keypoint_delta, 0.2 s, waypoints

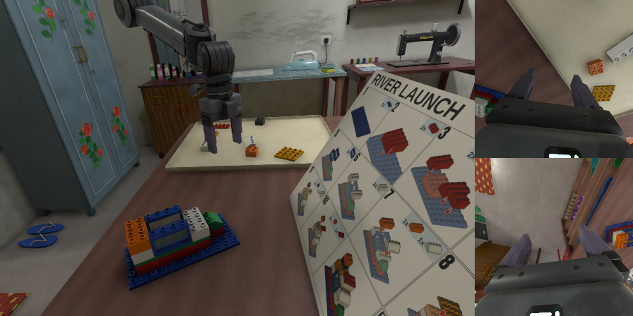R -483 139 384, 0 100 0, 94 0 35, 94. L -56 267 627, -1 100 0, 76 1 64, 71. Base. Camera 351, -4 45 89, 100 9 0

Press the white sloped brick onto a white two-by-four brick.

R500499500 L511504525490499511511500490 B500500500
